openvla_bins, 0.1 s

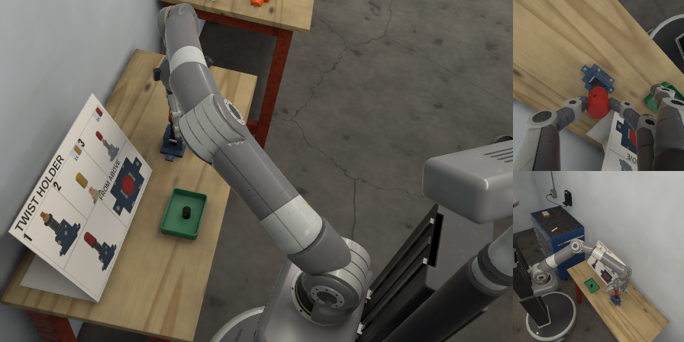R -230 -181 1339, -16 62 77, 46 74 -50, 30, tips 0 -28 175, 30 97 176, 0 25 177, -30 95 176. Base. Camera 1917, 15 -62 -77

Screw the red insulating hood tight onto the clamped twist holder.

128 128 128 126 135 137 26 128 128 128 128 128 128 128 128 128 128 128 128 128 128 128
